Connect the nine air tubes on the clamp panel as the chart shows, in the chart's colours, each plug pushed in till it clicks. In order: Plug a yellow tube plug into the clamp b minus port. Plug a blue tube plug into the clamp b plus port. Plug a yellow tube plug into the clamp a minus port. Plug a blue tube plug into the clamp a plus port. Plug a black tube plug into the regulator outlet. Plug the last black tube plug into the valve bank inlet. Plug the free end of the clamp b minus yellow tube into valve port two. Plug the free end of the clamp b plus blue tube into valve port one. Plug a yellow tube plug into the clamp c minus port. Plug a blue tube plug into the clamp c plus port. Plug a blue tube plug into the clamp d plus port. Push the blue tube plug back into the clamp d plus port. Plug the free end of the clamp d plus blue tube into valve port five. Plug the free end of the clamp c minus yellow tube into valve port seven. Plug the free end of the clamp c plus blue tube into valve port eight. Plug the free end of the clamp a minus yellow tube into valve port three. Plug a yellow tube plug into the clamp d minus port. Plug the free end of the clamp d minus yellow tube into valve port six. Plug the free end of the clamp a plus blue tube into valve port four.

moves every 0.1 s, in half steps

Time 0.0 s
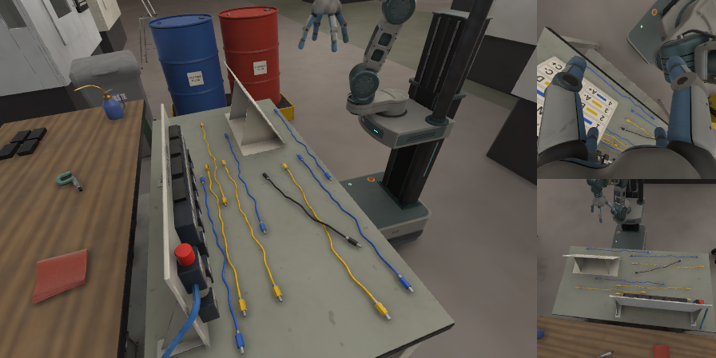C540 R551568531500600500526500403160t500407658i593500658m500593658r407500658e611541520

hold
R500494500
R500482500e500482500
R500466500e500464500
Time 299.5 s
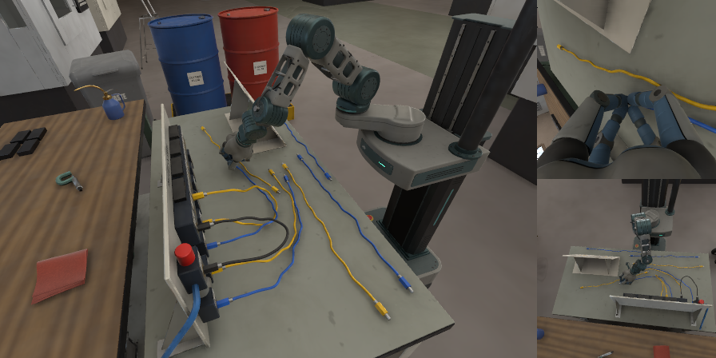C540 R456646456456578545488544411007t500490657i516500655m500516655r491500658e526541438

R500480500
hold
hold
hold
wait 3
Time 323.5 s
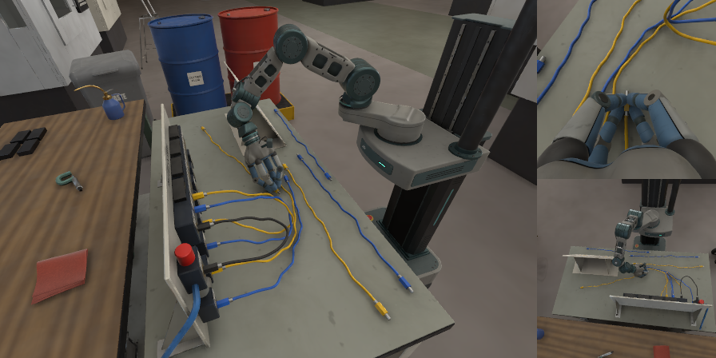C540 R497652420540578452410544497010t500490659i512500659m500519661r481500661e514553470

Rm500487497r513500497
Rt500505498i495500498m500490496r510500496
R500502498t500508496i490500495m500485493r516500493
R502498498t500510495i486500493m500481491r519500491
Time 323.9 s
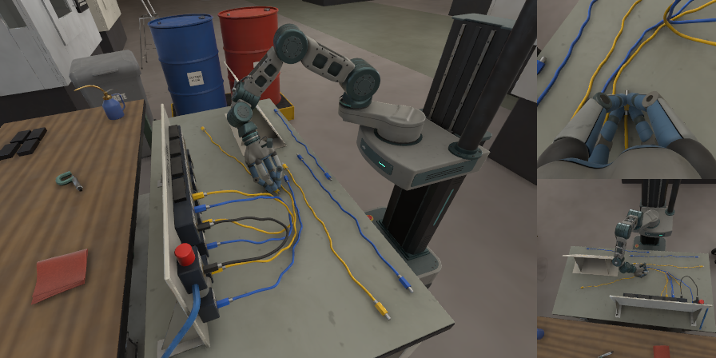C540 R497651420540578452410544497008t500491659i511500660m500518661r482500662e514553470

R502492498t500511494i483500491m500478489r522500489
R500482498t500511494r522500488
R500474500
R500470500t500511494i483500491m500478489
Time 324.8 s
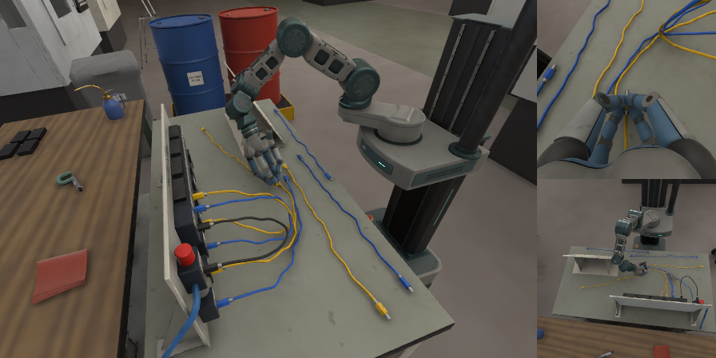C540 R497644420540578452410544497007t500492659i510500659m500518661r484500661e517549470

R494488499500510500500t500517489i474500483m500469481r531500481
R490478498500522500500t500525483i463500472m500457470r542500470
R486476499500530500500t500528480i459500467m500454465r546500465
R482482498500536500500m500454465r545500465
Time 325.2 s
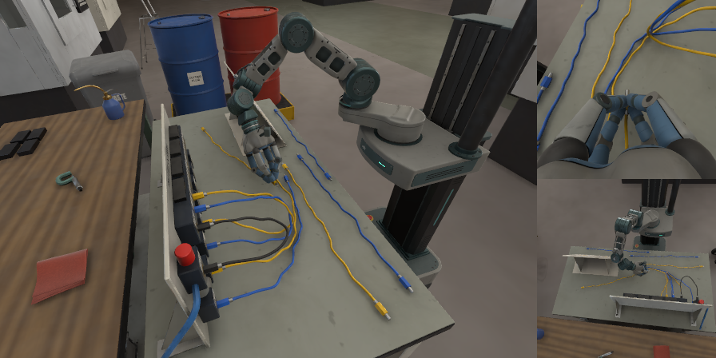C540 R496641420535578448411544506004t500493658i510500659m500517661r485500660e519545471

R480484498502538500500i460500467
R480484498502538500500t500528481m500458467
R478484495502538502500
R477486495500538502500
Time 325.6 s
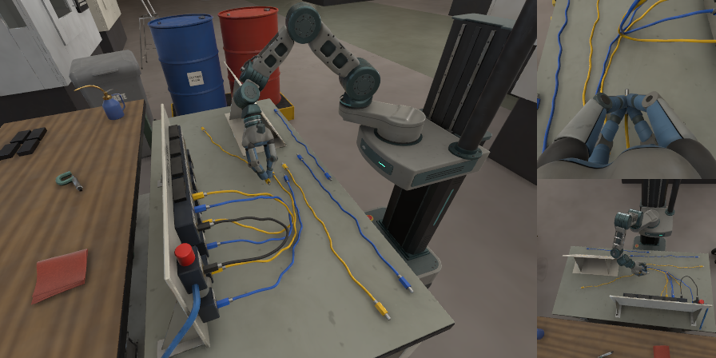C540 R490637419518579441416544533001t500494658i510500659m500514660r487500660e525539473

R474486497500538500500
R472486496502540500500
R473486494502538500500
R473488492502538500500
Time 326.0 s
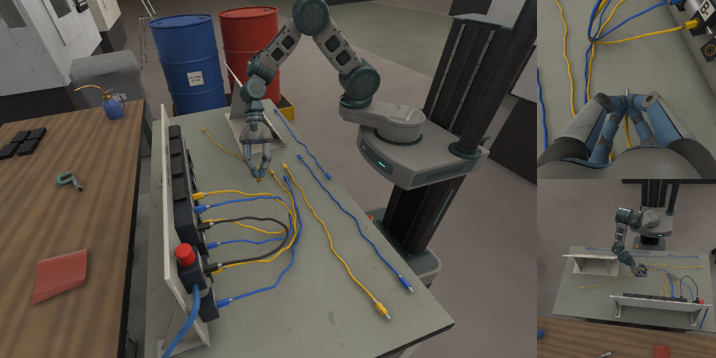C540 R484635418501579439429543555001t500494658i510500659m500514660r487500660e530535473

R471490494500538500500
R471490494500538500500
R469490493502538500500
R469490491502538500500
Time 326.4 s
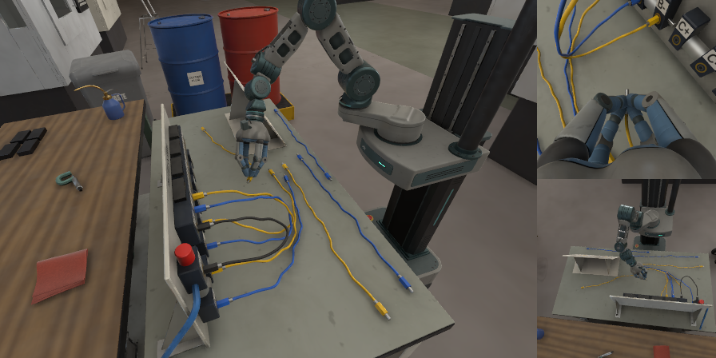C540 R477633416484579441447543573001t500494658i510500659m500514660r487500660e534531470

R467492491502538500500e520488484
R465494493502538500500
R465494493502538500500
R464496488500540500500
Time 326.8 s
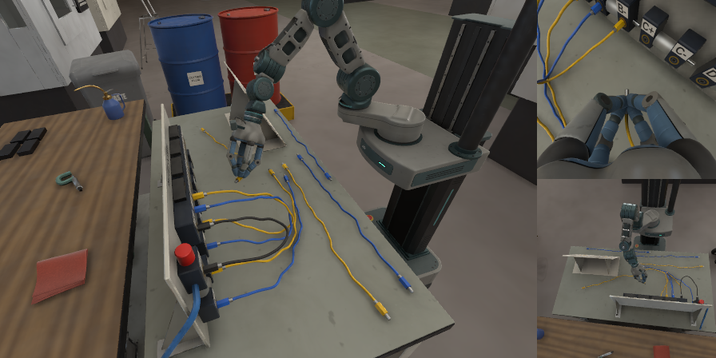C540 R470631415469580449469543585001t500494658i510500659m500514660r487500660e537529466

R462496488502540500500
R461496490502538500500
R459496489502538500500
R459498489502538500500
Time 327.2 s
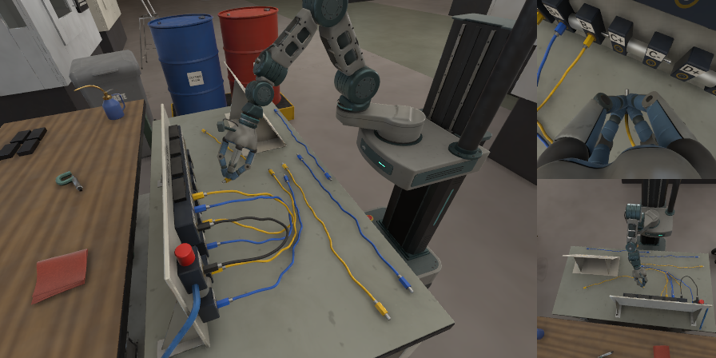C540 R461631413457580460495542590001t500494658i510500659m500514660r486500660e537528458

R458500487502538500500m500457466
R456500487502538500500
R456500487502538500500
R460502487500536500500
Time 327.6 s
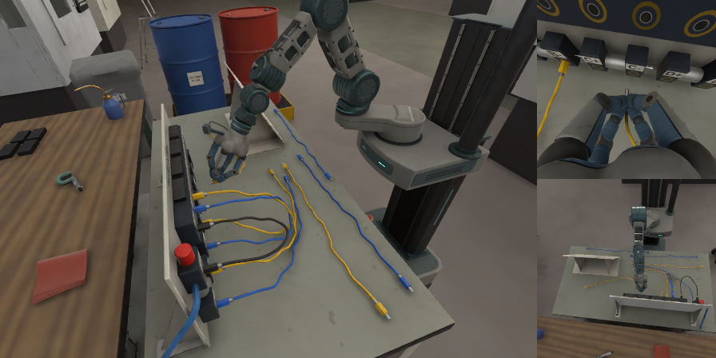C540 R452631411448581473519542589001t500494658i510500659m500514660r486500660e535529449

R471510492500526500500
R482518496502516500500
R492516500502508500500
R496510497
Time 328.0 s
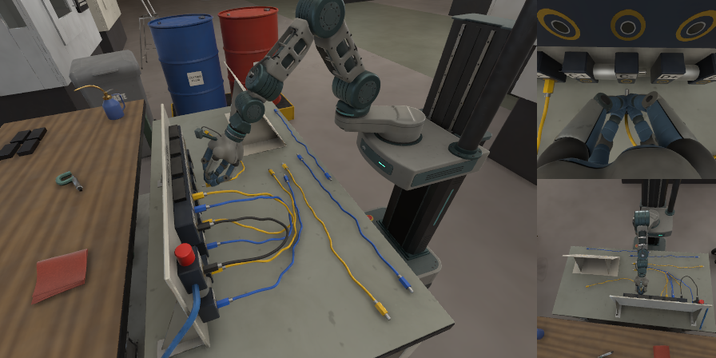C540 R447633410445581481531541585001t500494658i510500659m500514660r486500660e531531443

R498504500500502500500
R498502500
hold
R500502500
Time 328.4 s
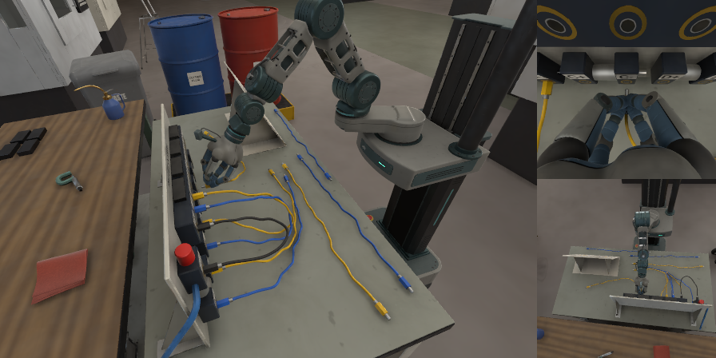C540 R447634410445581481532541585001t500494658i510500659m500514660r486500660e531531442

hold
hold
hold
R491496496
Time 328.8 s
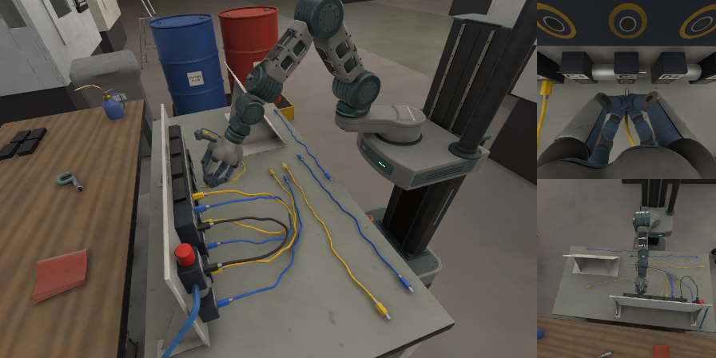C540 R447634410445581481532541585001t500494658i510500659m500514660r486500660e531531442

R481496494500498500500
R479498494
R481500494
R485500495
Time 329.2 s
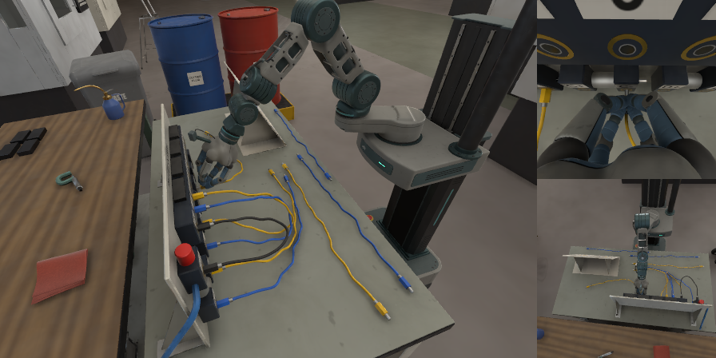C540 R443634408445581481532541585001t500494658i510500659m500514660r486500660e528533442

R485498495
R489498496
hold
hold
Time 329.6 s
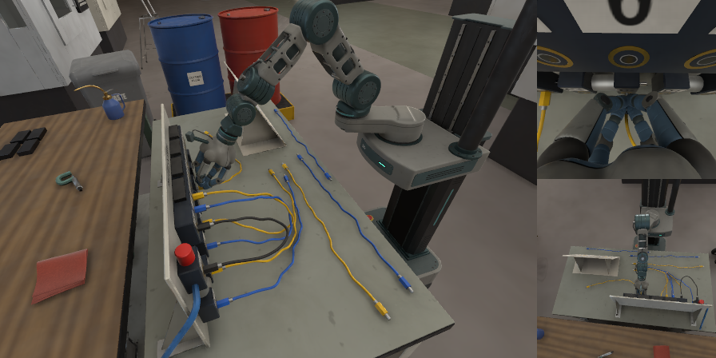C540 R441634408445582481532541586001t500494658i510500659m500514660r486500660e527534441

hold
R494498499
R492498498
R485498495
R479496494500500500500
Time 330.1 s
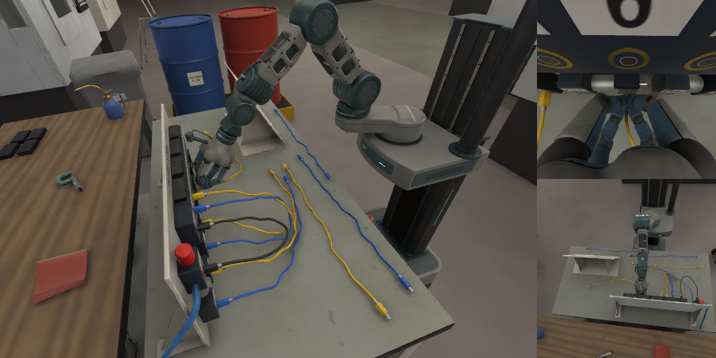C540 R441634408446582481532541586001t500494658i510500659m500514660r486500660e527534441

R477494493500500500500
R479496494
R481496494498500508500i460500467
R483496494495500515500
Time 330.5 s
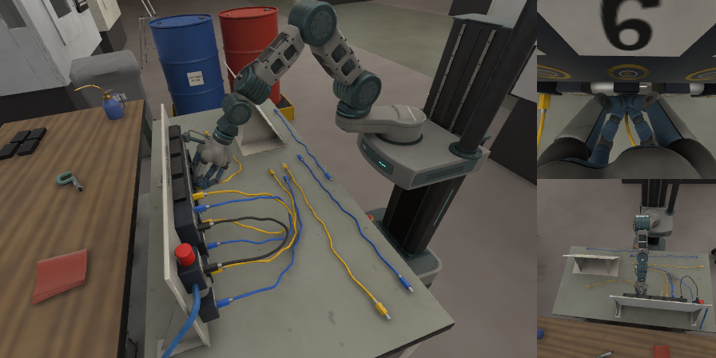C540 R440634407447583482532540586001t500494658i509500659m500514660r486500660e526535440

R485498495491500523500t500528480
R487498495490500527500
R488498498490500529500
R492498498493500525500
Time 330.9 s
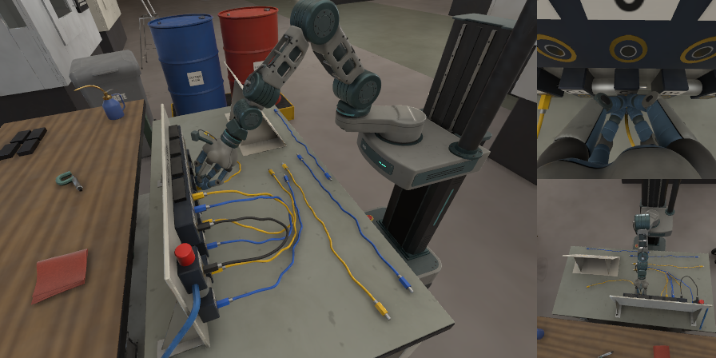C540 R441634408436573478526548584001t500494658i510500659m500514660r486500660e528534441

R494498499
R496496499
hold
hold
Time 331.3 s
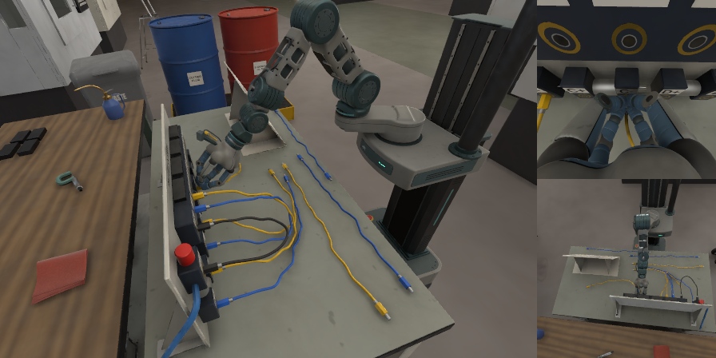C540 R441634408432570477524551583001t500494658i510500659m500514660r486500660e528534441

Rr543500466
R496496499t500518486i470500476m500467475r534500475
R498496500t500498496i493500491m500489490r511500490
R500496500t500485501i513500498m500509497r491500497
Rt500482501i516500500m500512498r488500498
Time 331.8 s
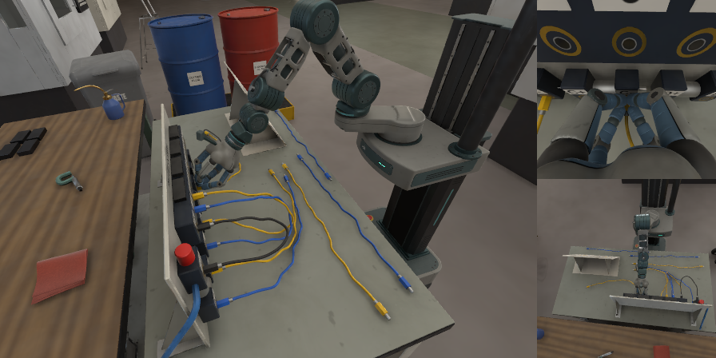C540 R441634408431569477523551583014t500485657i515500656m500518657r482500657e528534441

R505498503t500485502m500512500r487500499
R505494503t500490500i509500501m500507500r492500500
R505490503t500493500i507500501m500502500r498500500
R511484504
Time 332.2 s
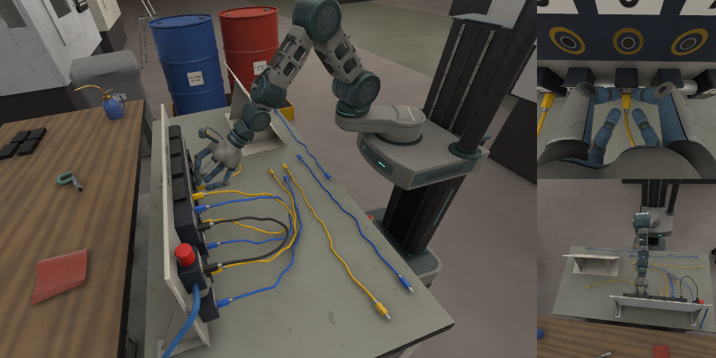C540 R442633408431568476523551583035t500474657i526500657m500527657r473500657e529533442

R517476506i501500500
R523466507t500506498i490500497m500491497r508500497
R532462511500502500500t500514495i479500491m500481492r518500492
R548472516504510501500t500502500i496500499m500496499r504500499
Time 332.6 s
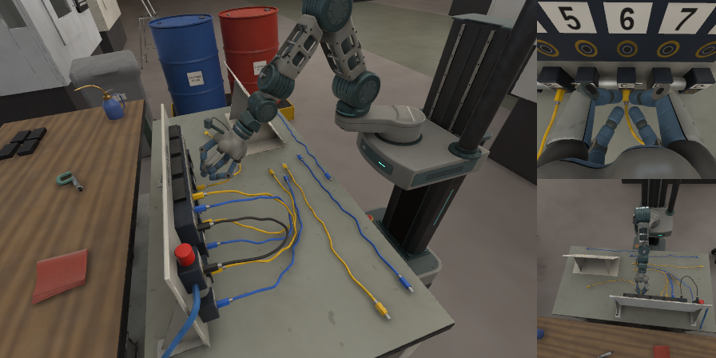C540 R448625410430568478524551582016t500481654i515500653m500516653r484500653e536528444

R563484523510514502500t500505498i492500496m500491496r509500496e552476497
R570492525530500504500t500493503i512500505m500511505r489500505
R570492529550484506500
R563494523560472505500
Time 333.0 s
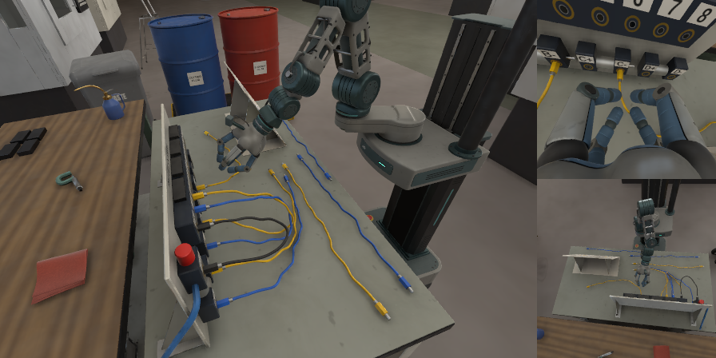C540 R462623416428569491518531593030t500475657i523500656m500523657r476500657e547523443

R557496520565466503500t500498501
R553498521566464499500e528496494
R551496521566464498500e522500501
R549496520566462496500e520502504
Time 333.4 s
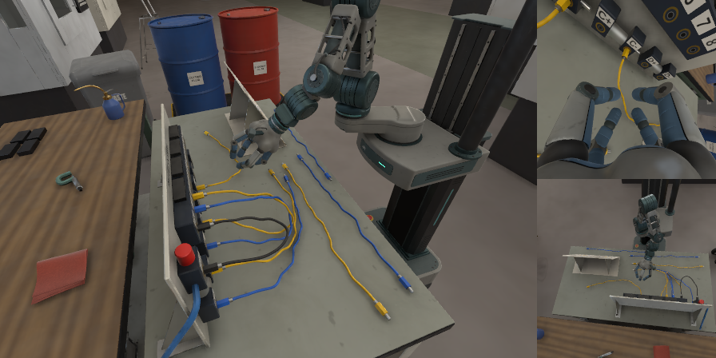C540 R473623421429570505492485599033t500474657i526500657m500526657r474500658e553522443

R547498520565462491500e518504504
R547500520564464487500e516506503
R545500520564464487500e515508499
R545500520563462483500e514510501
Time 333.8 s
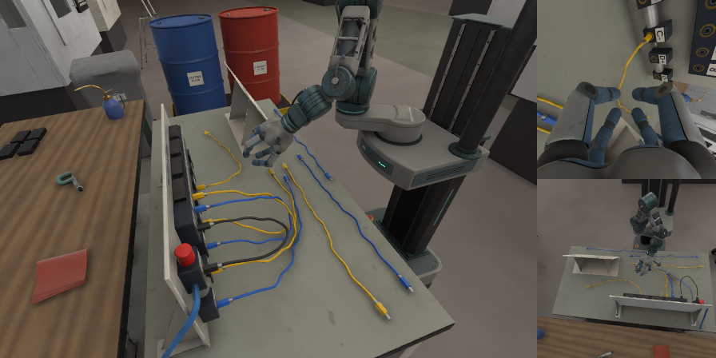C540 R483622425431570518465446576033t500474657i526500657m500526658r474500658e557523444

R541502517557464481500e513510499
R527502510535478487500
R510502502513492495500
hold
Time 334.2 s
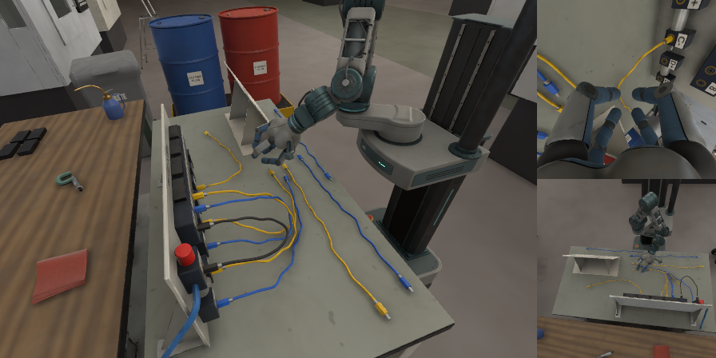C540 R488623427434571524451434557033t500474657i526500657m500526658r474500658e559524444

hold
hold
R517500508525484489500
R534502515547468479500e511504494
R541504519555462473500
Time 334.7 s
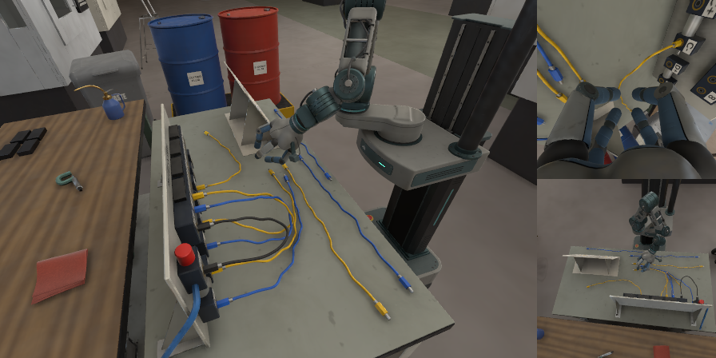C540 R491623429436571528441430540033t500474657i526500657m500526658r474500658e560524443

R539506520555462471500
R537506518554462468500e508504491
R538506516552460466500
R537508518551460462500
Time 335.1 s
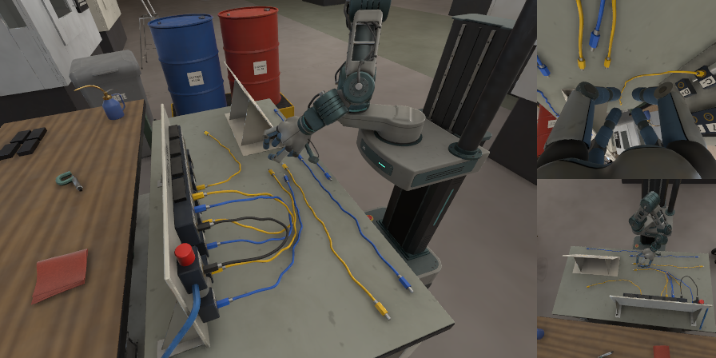C540 R500624433442572539421439494033t500474657i526500657m500526658r474500658e561525441

R534510515549462459500
R532510515547462459500
R531510517546460458500e502506490
R529512518542460456500e497506487
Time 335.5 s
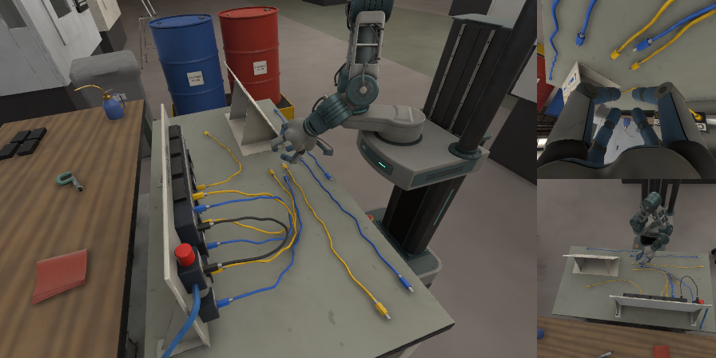C540 R507626437451572548416474453033t500474657i526500657m500526658r474500658e561525438

R529512516540460453500e495502485
R528512514539460451500e493502484
R528514514535460450500e494508491
R525514516533460448500e493508492
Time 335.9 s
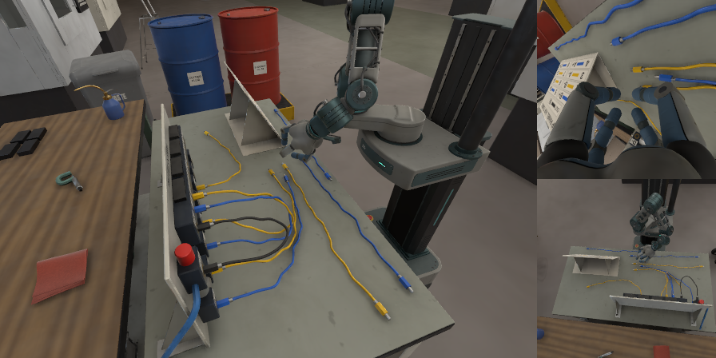C540 R513629440461573556432518429033t500474657i526500657m500526658r474500658e561526436

R525514516529464449500e491508492
R525518518518484461500
R525520518509504475500
R518514514505508487500
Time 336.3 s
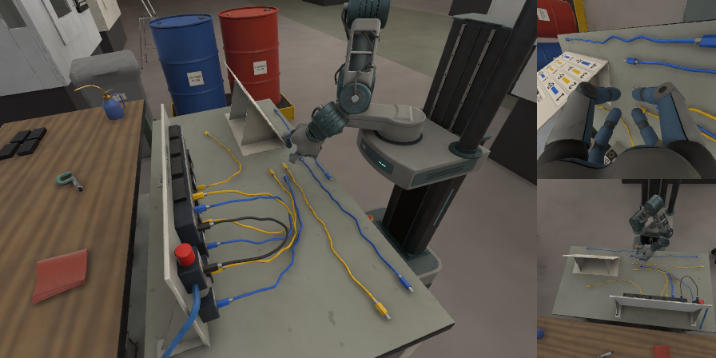C540 R519632444474574562452545425033t500474657i526500657m500526658r474500658e558527434

R511506506501506494500
hold
R502500502
hold
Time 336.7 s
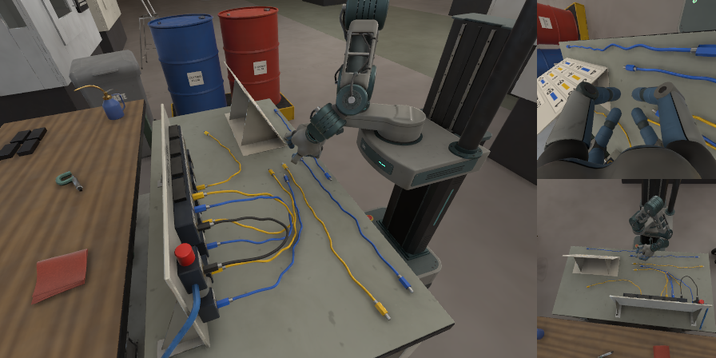C540 R520633445477574563451547427033t500474657i526500657m500526658r474500658e558527434

R500500500
hold
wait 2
R505514524
R511526547496500497500
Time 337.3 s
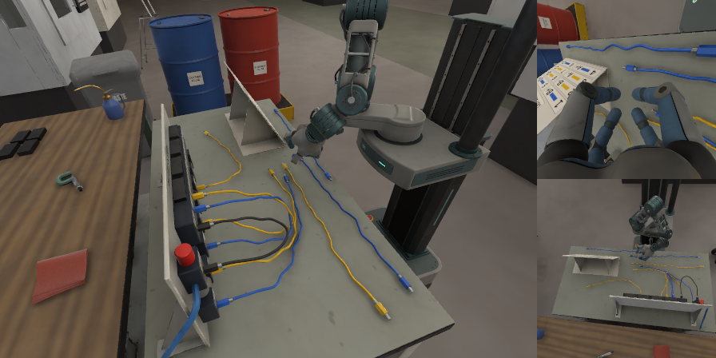C540 R521634446477574563451547427033t500474657i526500657m500526658r474500658e558528435

R515536564495500497500e505508542
R517538567494500499500e512512548
R516540561494500499500e509516537
R511538545e502516519
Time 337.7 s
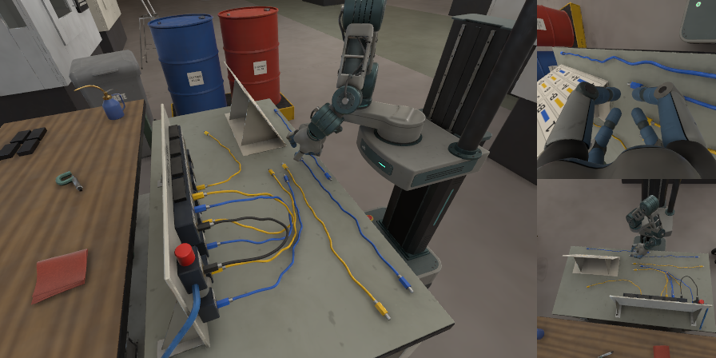C540 R524642460478577560452545425033t500474657i526500657m500526658r474500658e559530442

R504540529e496520501
R499538516498498500500
R498530508
R500522502
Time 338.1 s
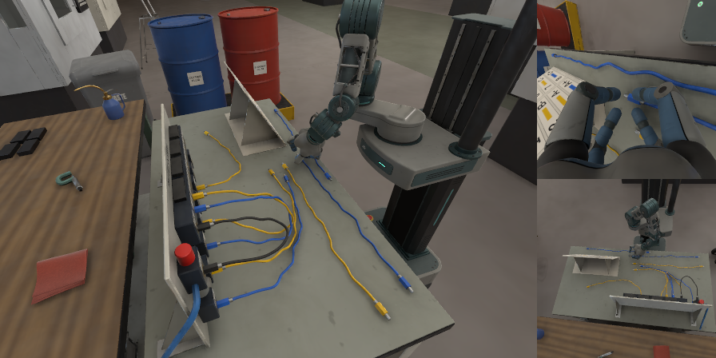C540 R524650464478578559452545424033t500474657i526500657m500526658r474500658e557534441

R500512500
hold
hold
Rt500504500i495500500m500495500r505500500
R500502500
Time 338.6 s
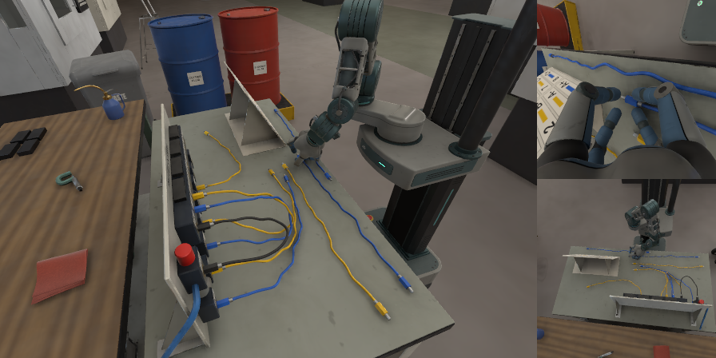C540 R524652464478578559452544424031t500474657i525500657m500525658r475500658e557535440

R500504500t500505500i495500500m500495500r505500500
R500504500t500505500i495500500m500495500r505500500
Rt500505500i495500500m500495500r505500500
R500502500t500505500i495500500m500494500r505500500
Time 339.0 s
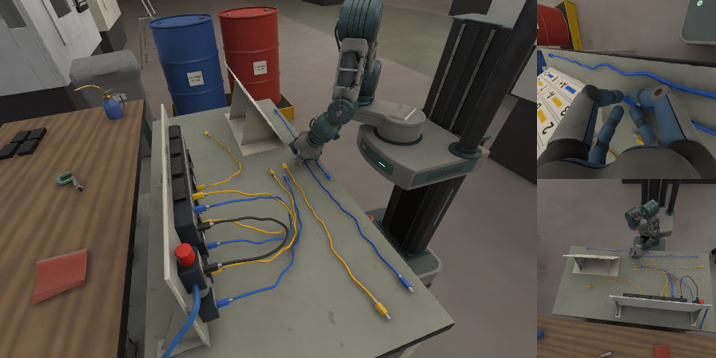C540 R524652464478578559452544424021t500480657i521500658m500520658r480500658e556535440

Rt500505500i494500499m500493499r505500500
Rt500505500i493500499m500492499r505500500
R500500502t500505500i492500499m500491499r506500500
Rt500505500m500491498r506500500
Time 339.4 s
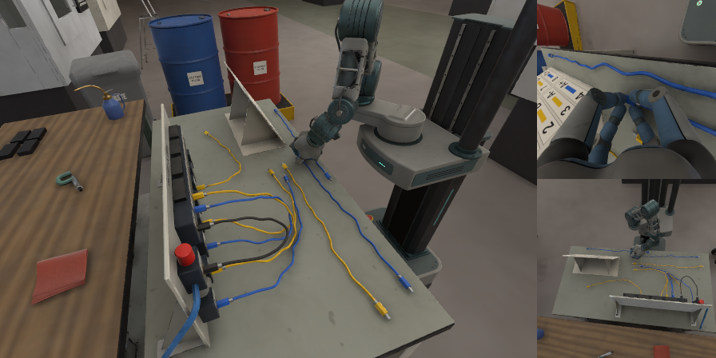C540 R524652464478578559452544424012t500487657i519500660m500519660r487500658e557535440

Rt500505500i490500498m500489497r506500500
Rt500506500i489500497m500488497r506500499
R500502502i488500497m500487497
R500500502i487500496
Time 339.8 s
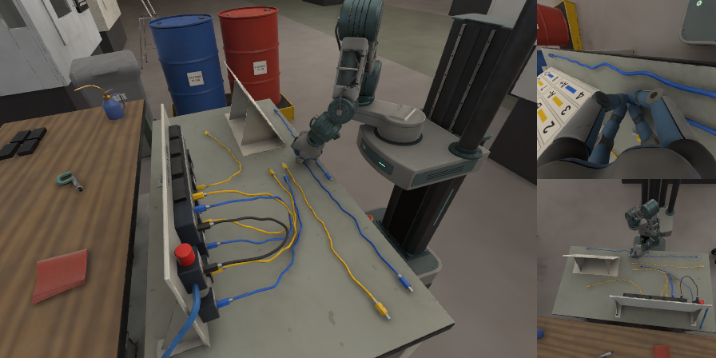C540 R524652464478578559452544424009t500490659i519500661m500518662r489500659e557535440

R499496504t500506497i488500495m500487494r508500497
R499492504t500509495i483500492m500482491r512500494
R500484502t500511494i479500490m500478489r516500492
R500476500t500512494i477500488m500476488r518500490e514488521
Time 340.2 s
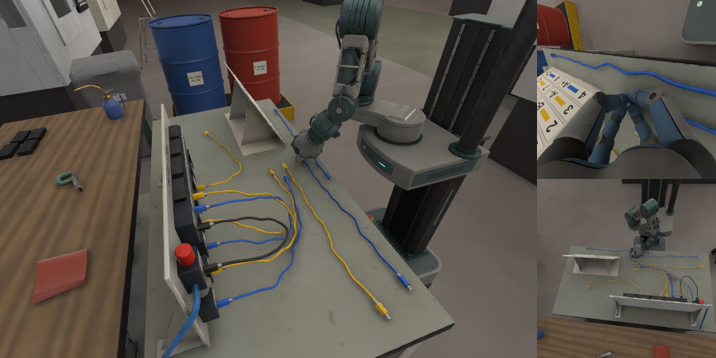C540 R524650464478578559452544424007t500491659i518500662m500517662r490500659e557534441

R500470500e519486528
R500468500m500477488e517486526
R500480500i478500489m500478488r517500491
Rt500511494
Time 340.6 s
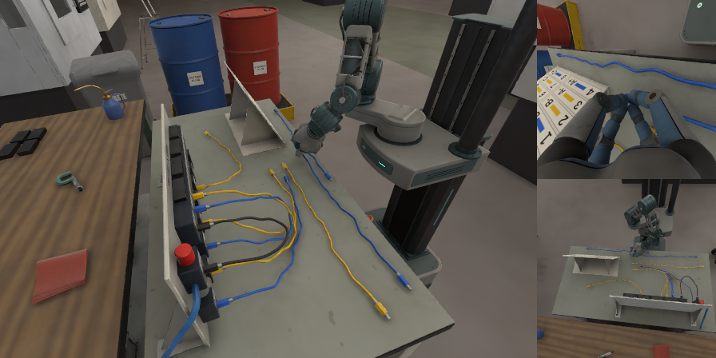C540 R524644464478578559452544424006t500492659i518500661m500516662r490500659e561531446

hold
hold
hold
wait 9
R494484482500490500500
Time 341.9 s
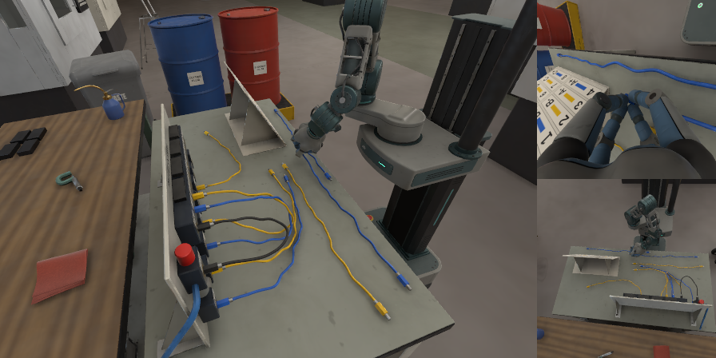C540 R524644464478578559452544424005t500492659i518500661m500516661r490500659e561531446

R485470464500478500500t500517490i469500482m500469482r526500484
R480464449500470500500t500525483i458500470m500458470r537500472
R473468443500466500500t500528480i454500465m500454465r541500467
R468470438498462498500t500528480i454500465m500454464r541500466
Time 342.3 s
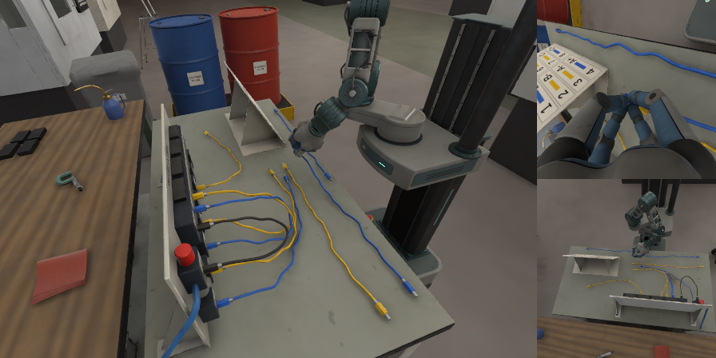C540 R521638456469578555465544417003t500493658i517500661m500515661r491500659e564528447

R466468440498460500500i454500465
R462468439498462500500
R457468440500462500500
R452468439500462500500
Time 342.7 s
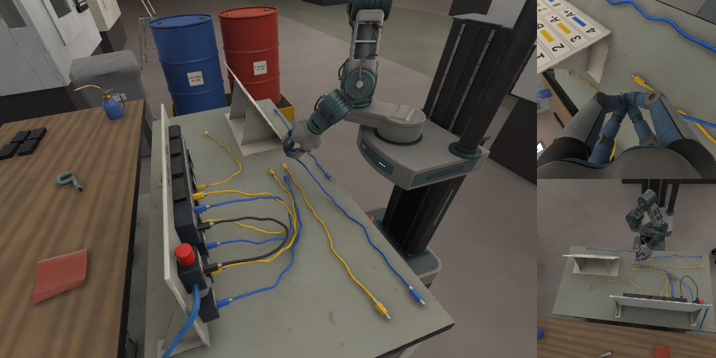C540 R513632443456579543490543410000t500493658i515500660m500512660r491500659e564525448

R452468439500462500500
R448468438498462500500
R444468437498462500500
R439468438500460500500
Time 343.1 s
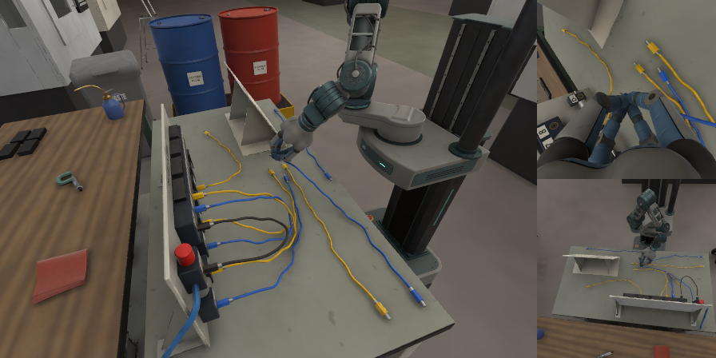C540 R500624428446580527519543412000t500493658i515500660m500512660r491500659e563524449

R435468439500460500500
R433468439498462500500
R429466438498462500500
R425466437498460500500
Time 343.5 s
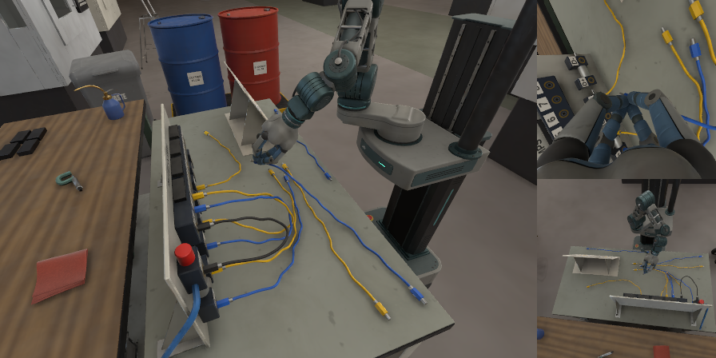C540 R486617414441580511543543420000t500493658i515500660m500513660r491500659e559523449

R421470438498460500500
R421484440498462500500
R422504443498464500500e456524485
R425536447498468500500e448532477
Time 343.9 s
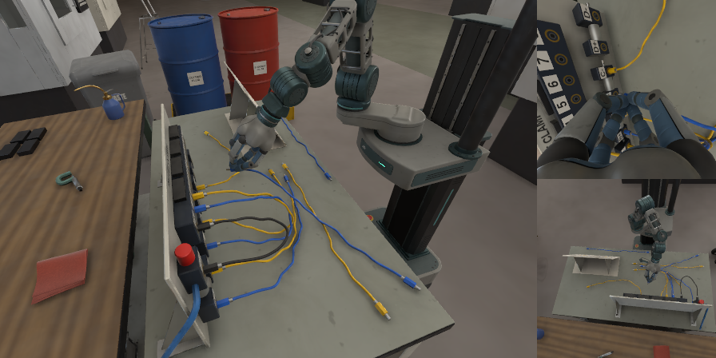C540 R469614401441581495563542435000t500493658i515500660m500513660r491500659e552526447

R431562457498472500500e441540471
R439574459498474500500e437546468
R446572464498478500500
R464558476498484502500
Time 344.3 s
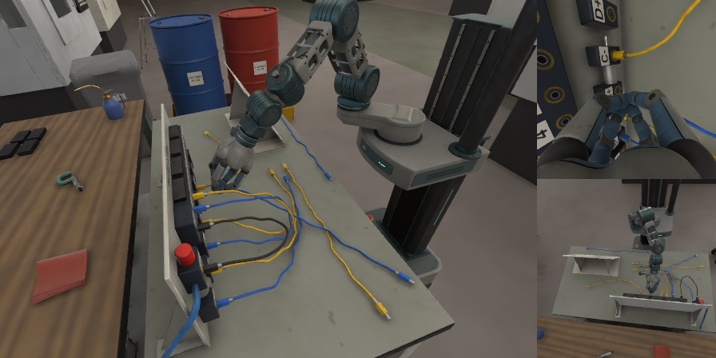C540 R456627392444581484575542448001t500493658i515500660m500513660r491500659e539535440

R482544486
R495526495
R498514500500498500500
hold
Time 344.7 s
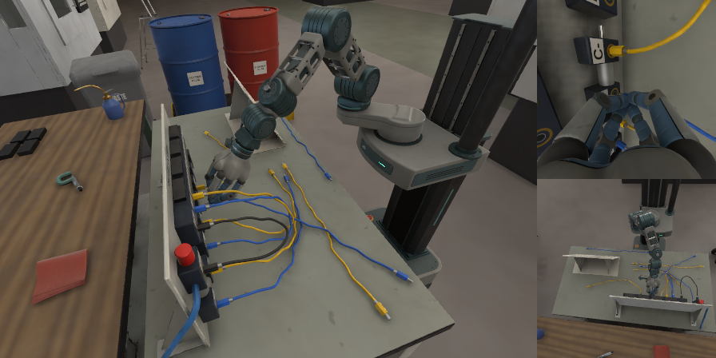C540 R453633390444581482576542450001t500493658i515500660m500513660r491500659e535539438

R500504500
hold
hold
hold
